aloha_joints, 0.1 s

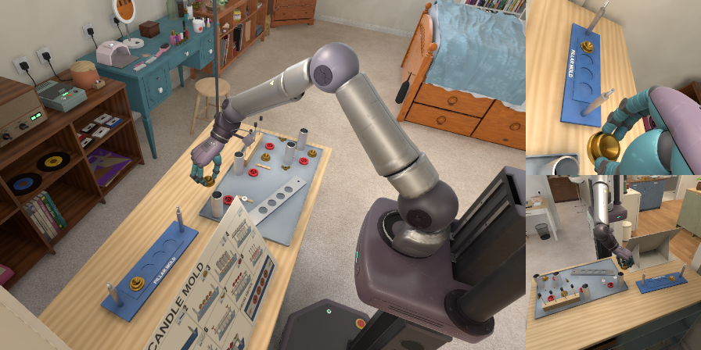R joints 18 54 0 75 -133 -54 71, 631 -70 190, 0 0 -100, 49 87 0, 25, tips 15 26 124, 23 66 126, 7 67 125, -11 42 56, -22 42 51. Torso joints 859. Base. Camera 279 539 891, 20 -69 -70, -93 -35 8
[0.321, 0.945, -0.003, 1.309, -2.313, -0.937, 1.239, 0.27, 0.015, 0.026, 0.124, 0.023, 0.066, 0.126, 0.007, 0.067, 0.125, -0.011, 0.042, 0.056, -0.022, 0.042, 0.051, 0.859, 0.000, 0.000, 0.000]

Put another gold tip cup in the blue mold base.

[0.201, 0.912, 0.009, 1.359, -2.271, -0.803, 1.365, 0.11, 0.016, 0.038, 0.122, 0.023, 0.061, 0.124, 0.006, 0.061, 0.123, -0.011, 0.043, 0.056, -0.021, 0.041, 0.051, 0.858, 0.000, 0.000, 0.000]
